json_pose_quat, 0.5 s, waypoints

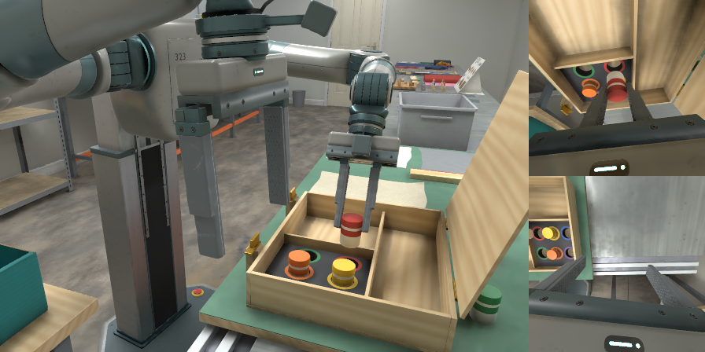R 602 -497 257, 9 0 -100, 0 -100 0, 128. L 624 -178 113, 8 -49 -87, 98 17 0, 39. Base. Camera 808 -829 447, -46 82 -35, 87 50 1
{"right": {"position": [0.602, -0.497, 0.257], "rotation": [0.001, -0.999, -0.002, -0.043], "gripper": 0.128}, "left": {"position": [0.624, -0.178, 0.113], "rotation": [0.196, 0.620, 0.741, -0.166], "gripper": 0.039}, "base": [0.000, 0.000, 0.000]}

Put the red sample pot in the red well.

{"left": {"position": [0.624, -0.181, 0.077], "rotation": [0.198, 0.620, 0.740, -0.166], "gripper": 0.035}, "base": [0.000, 0.000, -0.001]}
